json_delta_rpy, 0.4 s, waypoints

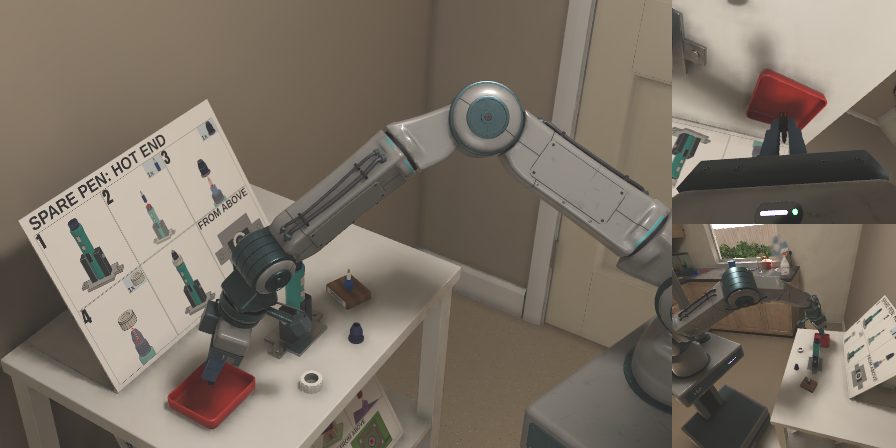R 525 503 61, 27 28 -92, -73 68 -1, 11. Camera -438 1085 1151, 61 -52 -60, -65 -76 0

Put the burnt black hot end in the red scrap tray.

{"arm": {"position": {"x": 0.4, "y": 0.1, "z": -8.6}, "grip": 0.00}}
